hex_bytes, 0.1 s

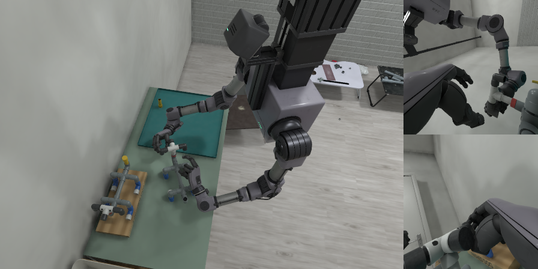R -174 1231 756, 13 16 -98, -81 -56 -20, 25, tips 12 28 123, 23 71 127, 5 66 128, -12 43 55, -28 40 51. L -59 1217 660, -77 12 63, -29 80 -52, 73, tips 14 -3 124, 24 -91 125, 5 -91 126, -11 -40 66, -27 -38 59. Base. Camera 1428, 2 82 57, 100 -3 0

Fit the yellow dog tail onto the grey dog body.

7D37E6806800800800E528008008008008008008008008008008008008008008008008008008008008003D6800800800800800800800800800800800800800800800800800800
